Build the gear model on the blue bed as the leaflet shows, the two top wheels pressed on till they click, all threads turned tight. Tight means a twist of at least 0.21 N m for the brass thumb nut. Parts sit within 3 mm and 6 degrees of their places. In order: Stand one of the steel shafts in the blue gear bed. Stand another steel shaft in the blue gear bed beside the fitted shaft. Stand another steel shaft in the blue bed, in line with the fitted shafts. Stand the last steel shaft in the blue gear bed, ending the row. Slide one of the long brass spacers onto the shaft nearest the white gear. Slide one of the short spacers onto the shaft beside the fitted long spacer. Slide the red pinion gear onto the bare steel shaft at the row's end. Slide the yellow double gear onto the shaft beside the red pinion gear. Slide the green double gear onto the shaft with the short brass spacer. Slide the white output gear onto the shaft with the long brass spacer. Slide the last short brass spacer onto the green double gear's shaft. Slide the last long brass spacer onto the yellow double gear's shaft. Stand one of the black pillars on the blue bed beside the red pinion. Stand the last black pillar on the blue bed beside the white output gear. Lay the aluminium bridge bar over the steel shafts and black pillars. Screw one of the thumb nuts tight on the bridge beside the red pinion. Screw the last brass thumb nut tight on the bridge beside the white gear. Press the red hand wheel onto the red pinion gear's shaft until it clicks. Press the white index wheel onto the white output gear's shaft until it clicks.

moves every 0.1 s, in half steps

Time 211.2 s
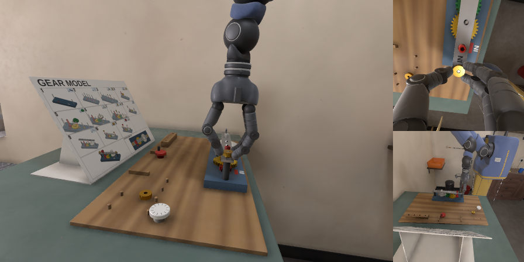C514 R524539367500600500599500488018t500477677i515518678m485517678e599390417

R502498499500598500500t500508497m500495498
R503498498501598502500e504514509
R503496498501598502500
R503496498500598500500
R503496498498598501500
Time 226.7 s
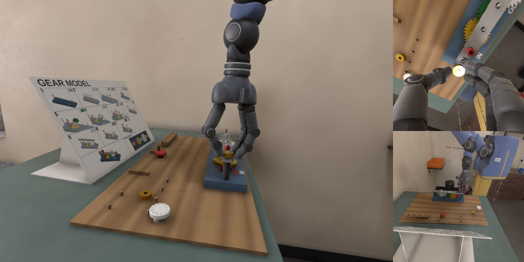C514 R524539367500600500591500541026t500474676i515523678m485523678e598389416

R502496499501444502500
R500496497501470502500t500505500i500495500m500495500
Rt500499500i500495500m500495500
R503498498500498500500i500499500m500495500
Rt500503499i500498499m500498499
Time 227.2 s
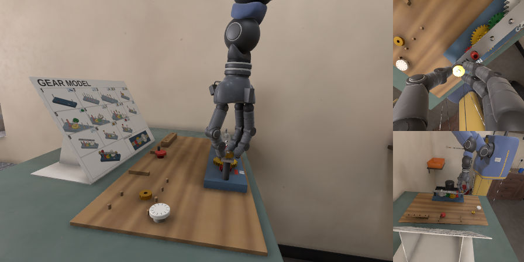C514 R524539367499600500581500558020t500476677i515518678m485517678e598388415

Rt500508498i500497499m500498499
R500498497500512500500t500510497i500496498m500498498
R500498497500528500500m500497498
R502496499500554500500i500495498m500496498
R502496499500578500500
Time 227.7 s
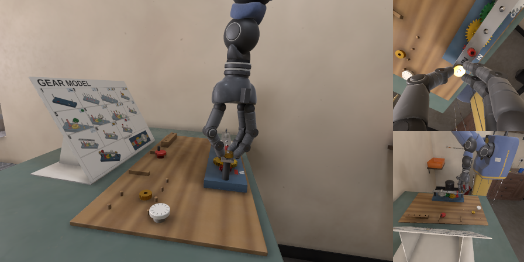C514 R524539367500600500595500532017t500478676i515518678m485518677e598389416

R503496498500594500500
R503496498500598500500
R503498498500598500500
R503498498498598501500e507514510
R503496498498598501500
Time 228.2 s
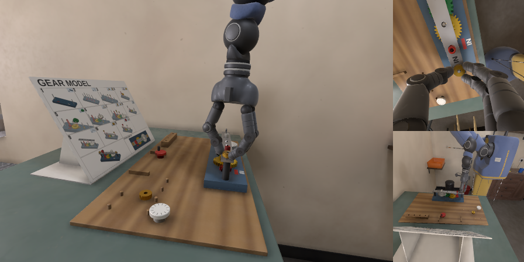C514 R524539367499600500584500446017t500478676i515518678m485517677e599392418

R505496497500598500500
R505496497500596500500
R504496495500596500500
R504496495500598500500
R504496495498598501500
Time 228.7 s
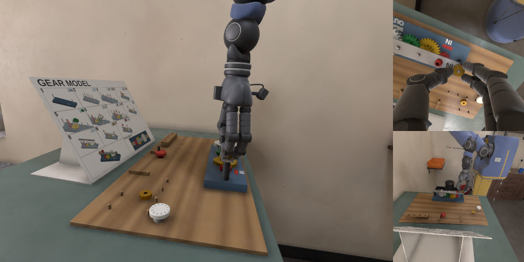C514 R524539367500600501509501400017t500478677i515518678m485517677e600394420

R502496496498598501500
R502496496498598501500
R502496496500598500500e502512506
R501496494500596500500
R501496494498596501500
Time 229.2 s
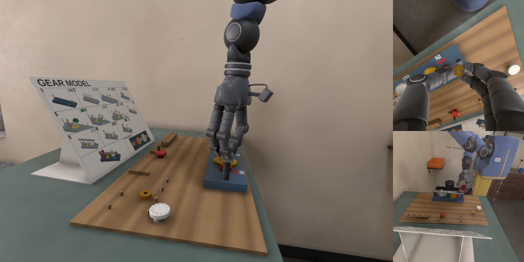C514 R524539367500600501428501431017t500478677i515518678m485517677e600397421

R501496494498598501500
R502496496498598501500
R501496494498598501500e505514507
R501496494498598501500
R499496496498580501500
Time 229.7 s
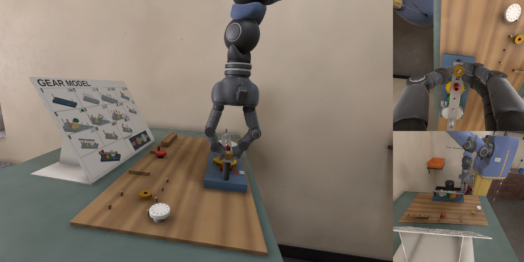C514 R524539367500600500401500513017t500478677i515518678m485517677e601400423

R499496496500554500500t500507498i500496499m500498500
R499496496500518500500t500503499i500498500m500499500
R499496496501484502500t500499500i500501500m500501500
R499496496501450502500t500498500i500502500m500502500
R500496497500420500500t500497500i500503500m500503500
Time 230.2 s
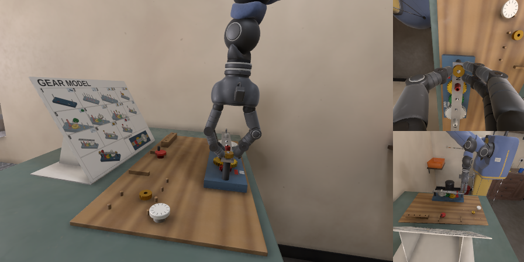C514 R524539367500600501400500504021t500475677i515519678m485519678e601400423

R500498497500406500500i500503500m500503500
R502498499500402500500
R502496499502402499500
R502496499502402499500e498488494
R502496496500402500500
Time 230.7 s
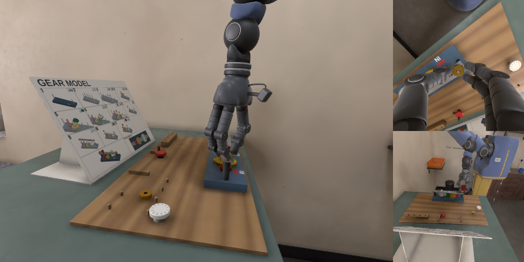C514 R524539367500600500435500424025t500474677i515522678m485521678e600398421

R502498496500402500500i500502500m500501500
R502498499502402499500t500501500m500502500
R502496499502404499500
R500496497500404500500
R502496496500402500500e500492497
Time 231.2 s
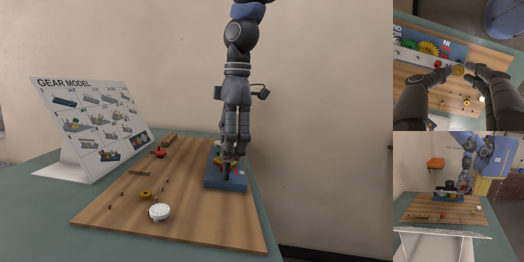C514 R524539367500600500520500402027t500474677i515523678m485523678e600395420

R503498498500402500500
R502498499503402500500
R500498497501402502500
R500496497500404500500
R502496499502404499500e498490494
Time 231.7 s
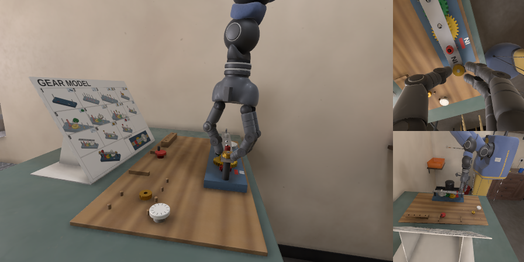C514 R524539367500600500589500455026t500475677i515523678m485523678e599392419

R503496498502402499500
R502496496502402499500
R500498497500402500500
R502498499500404500500t500502500i500498500m500499501
R503498500500420500500t500506500i500495500m500496501e500494497
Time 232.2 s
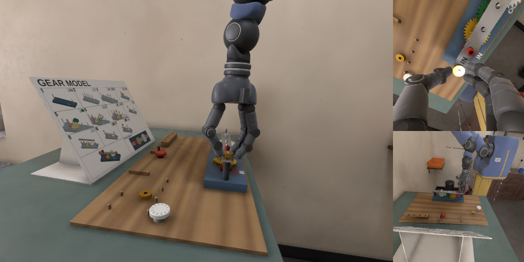C514 R524539367500600500591500541025t500475677i515523678m485523678e598389416

R503496498500444500500m500496500
R502496496500470500500t500501500i500495500m500494500
Rt500500499i500495500m500494500
R502498499501498502500i500499500
Rm500498499
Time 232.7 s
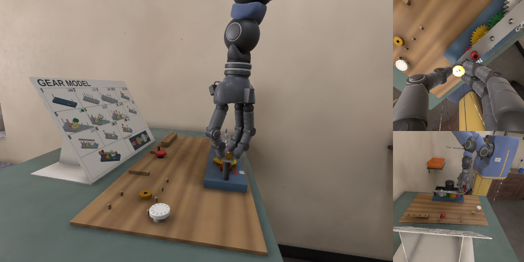C514 R524539367499600500581500558020t500476677i515518679m485517679e598388415

R500498497500500500500t500506499i500498499m500498499
Rt500508498i500496498m500497498
hold
R503496498500512500500i500495498m500496498
R503496498500528500500
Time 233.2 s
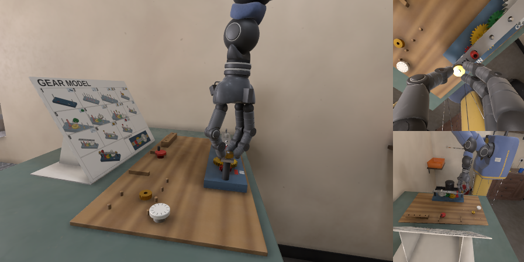C514 R524539367500600500585500553018t500477677i515518678m485517678e598388415

R502496499500552500500i500496499m500496499
R502496499500578500500
R503496498501594502500t500507498i500495499m500496499
R503498498501596502500t500508497i500494498m500495498
R503498498498596501500e506514508
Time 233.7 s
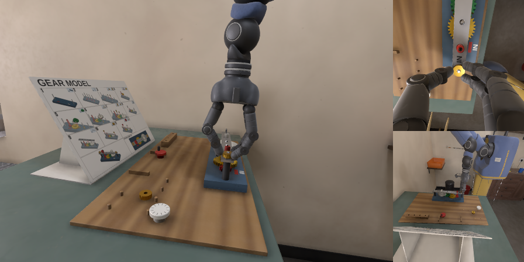C514 R524539367499600501598501480017t500477677i515517678m485516678e598391417

R503496498498598501500
R503496498500598500500
R502496496500596500500
R502496496500596500500
R502496496498596501500
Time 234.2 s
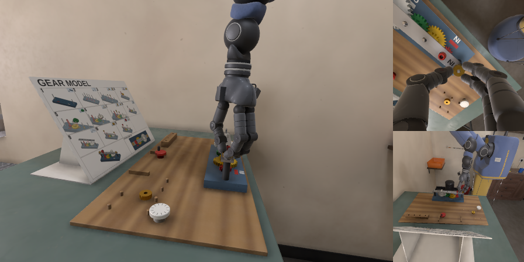C514 R524539367500600501545501411017t500477677i515517678m485516678e599393419

R502496496498596501500
R502496496498598501500
R502496496500598500500
R502496496500596500500
R502496496498578501500e506510505
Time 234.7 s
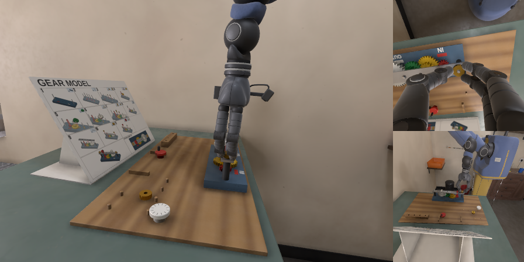C514 R524539367500600501460501408017t500477677i515517678m485516678e600397421

R502496496498554501500t500508498i500496499m500496499
R502496496500520500500t500503499i500498500m500498500
R501496494500486500500t500499500i500501500m500500499
R499496496500454500500t500498500i500502500m500501500
R500498497500432500500t500502499i500499500m500501500
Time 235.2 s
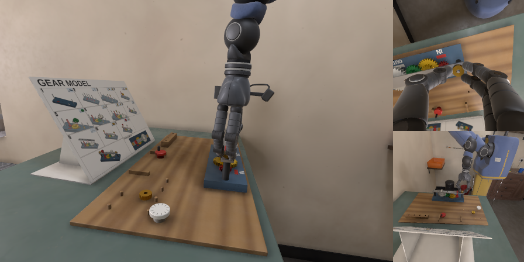C514 R524539367500600500466500406020t500475677i515518678m485517678e600396421

R500498497500434500500t500506498i500497499m500498500
R503496498500450500500t500509497i500494498m500495499
R502496499500470500500t500509497i500494498m500494498
hold
hold
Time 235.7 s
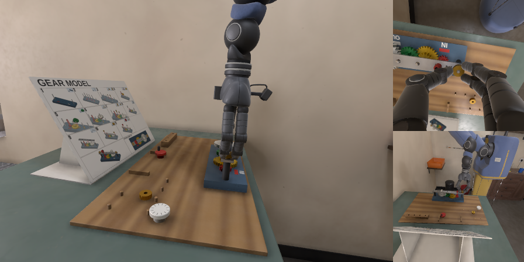C514 R524539367500600500497500400017t500477676i515516678m485516678e600395420

hold
R500496497500502500500t500513496i500492497m500491497
R500496497500514500500t500520492i500487495m500486494
R500496497500528500500t500522491i500485494m500484494
R500498497501534502500
R500498497501536502500
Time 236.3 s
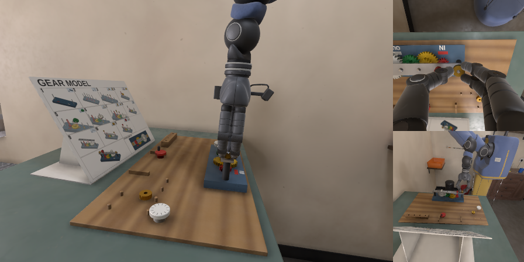C514 R524539367500600501478500402014t500478676i515514677m485516678e600396421

R500498497500538500500
R500498497500538500500m500484493
R499498496498536501500
R500498497498536501500
R500500497498538501500t500519492i500489495
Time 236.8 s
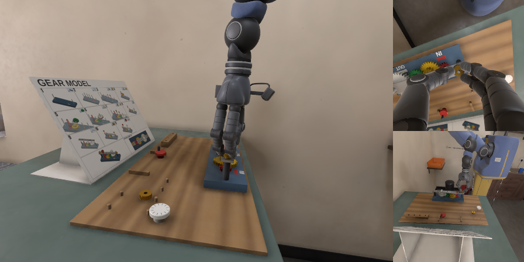C514 R524538367500600500448500415006t500484674i515512677m485514677e601397421

R500502497500538500500t500513495i500492497m500487495
R499504498500536500500t500506498m500491497
R502504499500536500500t500507498i500492497
R502504499498538501500t500508498m500490497
R503504498498536501500t500509497i500491496m500490496
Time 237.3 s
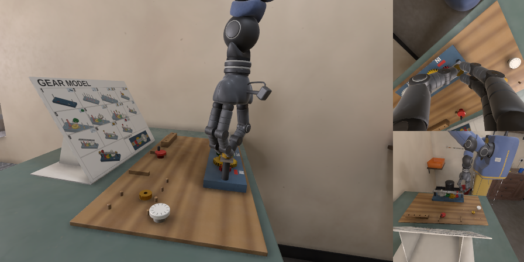C514 R524538367500600500423500436003t500487673i515511677m485513677e601398422

R503504498498528501500
R503506498500520500500t500510496i500490496m500488496
R503506498500516500500
R503506498500514500500t500511495i500489495m500487495
R504506499498514501500
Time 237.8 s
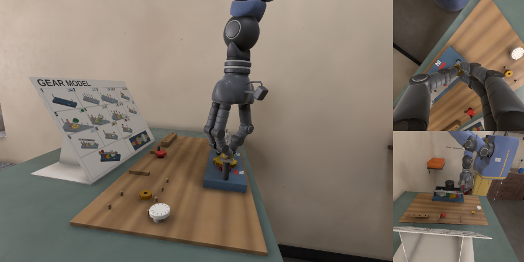C514 R524538367500600501415500448003t500487673i515511677m485513677e601398422

R504506499498514501500
R503506498500514500500
R503506498500514500500
R503506498500514500500e502506503
R504506499500514500500
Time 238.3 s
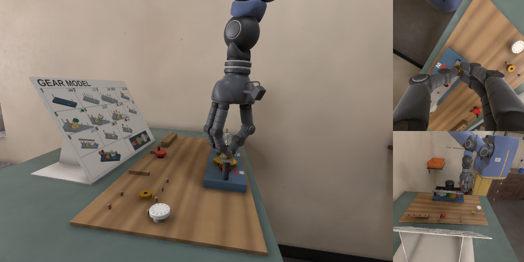C514 R524538367500600501410500457003t500487673i515511677m485513677e601398422

R503506498500514500500
R502498499500498500500
hold
hold
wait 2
Rt500512495
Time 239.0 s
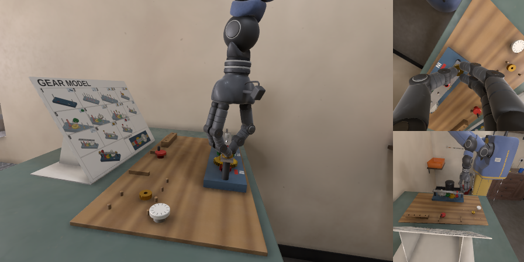C514 R524538367500600501410500457003t500486673i515511677m485513677e601398422

Rt500506497i500495497m500494497
R502498496t500495501i500506500m500504500
Rt500488503i500514501m500512501
Rt500486504i500515502m500514502
Rt500485504
Rt500487503i500505501m500505501
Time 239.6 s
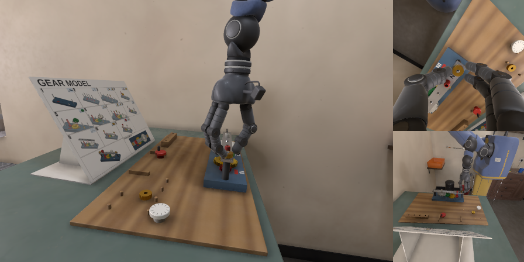C514 R524538367500600501410500457030t500472677i515525678m485526678e601398421

Rt500496501m500501500
Rt500501500
Rt500504499
R502494499
R502480499
R498466497500498500500
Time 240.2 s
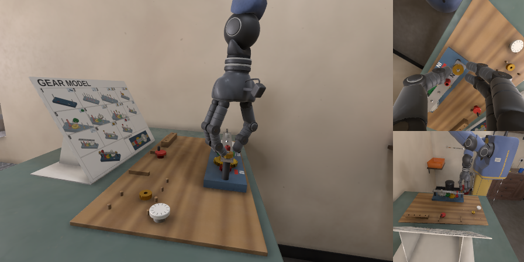C514 R524535367500600500410500457031t500473677i515526678m485526678e602397421

R473466487500484500500
R447478477500472500500
R427500471500470500500
R425518470500472500500
R425526470500474500500
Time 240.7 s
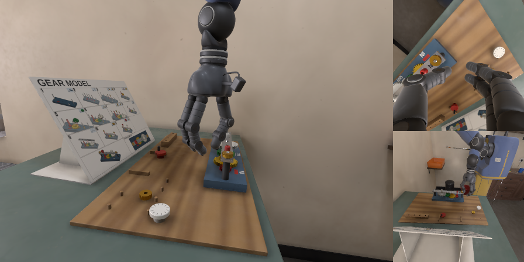C514 R508535361501600501422501437031t500473677i515526678m485526678e586390414

R422530470500472503500
R415534467500470503500
R408536465500470503500
R407538463498472501500
R418536468498472501500
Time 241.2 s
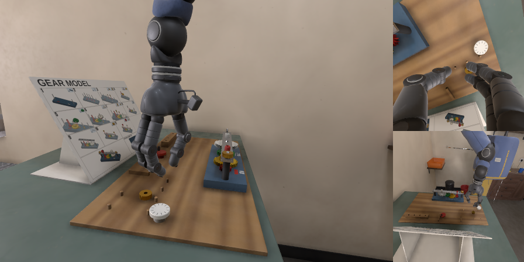C514 R484545352501600500441501419031t500473677i515526678m485526678e558390401

R435532475500472503500
R462522485500478503500
R483516493500484503500
R496510498500490503500
R500508500
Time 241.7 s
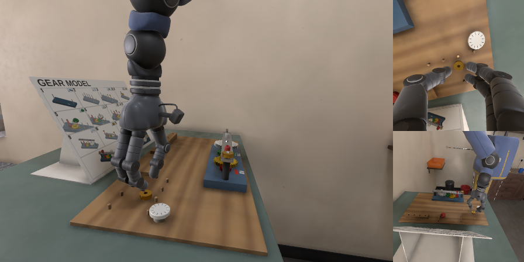C514 R476551349500600500455500411031t500473677i515526678m485526678e546392394

R502506499
hold
R500500497
hold
hold
hold
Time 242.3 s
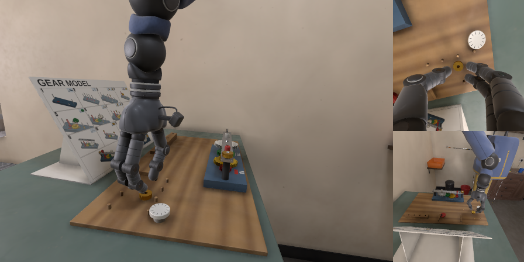C514 R476552349500600500455500411031t500473677i515526678m485526678e546393394

R502508499
R502520499
R502528499
R502528499
R502520499
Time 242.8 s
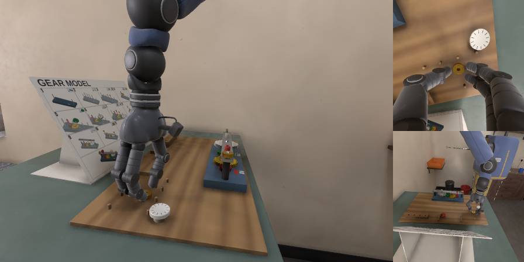C514 R476558349500600500455500411031t500473677i515526678m485526678e543396394

R502512499
hold
hold
Rt500504500i500496500m500495500
R502498499t500505500i500495500
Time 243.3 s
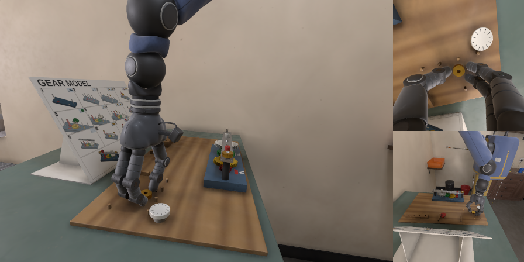C514 R476560350500600500455500411029t500473677i515525678m485525678e542397394

Rt500505500i500495500m500495500
Rt500505500i500495500m500494500
Rt500505500i500495500m500494500
Rt500499500i500499500m500494500
Rt500502499i500498499m500498499
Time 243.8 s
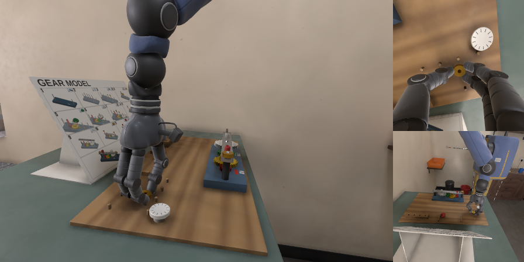C514 R476560350500600500455500411019t500478677i515520679m485518679e542398395

Rt500505498i500497498m500498498
Rt500505498m500499499
Ri500498499
Rt500504499
Ri500497500m500497499
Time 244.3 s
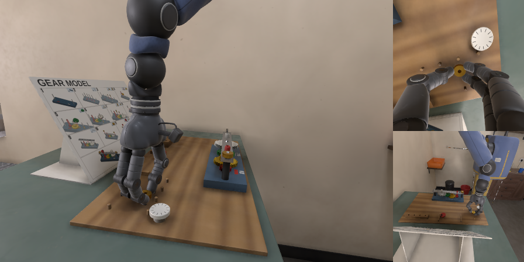C514 R476560350500600500455500411019t500479676i515520678m485519678e542398395

hold
R503494498
R504482499
R506468505500496500500
R514460517500482500500i500496499
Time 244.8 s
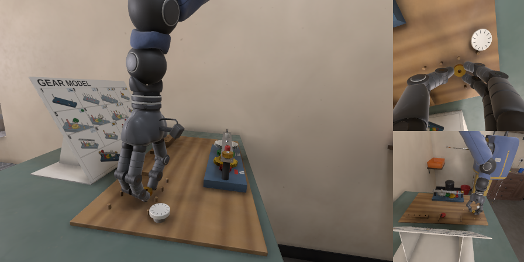C514 R477557350500600500456500410018t500479677i515520679m485519678e545396395

R526460533500464500500
R542460556500454500500t500504499
R555460574500448500500m500496499
R559462583502448499500
R560466585502448499500e581480531
